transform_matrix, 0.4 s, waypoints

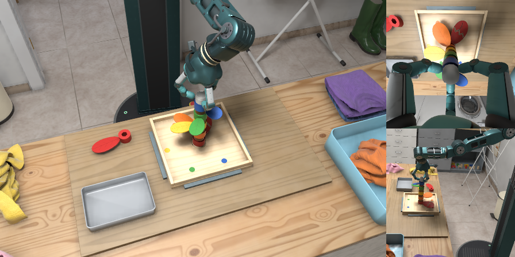R 614 68 232, 0 0 -100, 37 93 0, 35, tips 0 -26 136, 22 13 136, -22 13 136. Camera 1278 -95 966, -61 13 -78, 18 98 3
matrix: -0.930 0.367 0.004 0.614 0.367 0.930 -0.003 0.068 -0.005 -0.001 -1.000 0.232; gripper: 0.035; thumb: 0.000 -0.026 0.136; index: 0.022 0.013 0.136; middle: -0.022 0.013 0.136

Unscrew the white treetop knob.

matrix: -0.989 0.148 0.000 0.614 0.148 0.989 0.007 0.069 0.001 0.007 -1.000 0.231; gripper: 0.015; thumb: 0.000 -0.022 0.136; index: 0.017 0.010 0.136; middle: -0.020 0.011 0.136
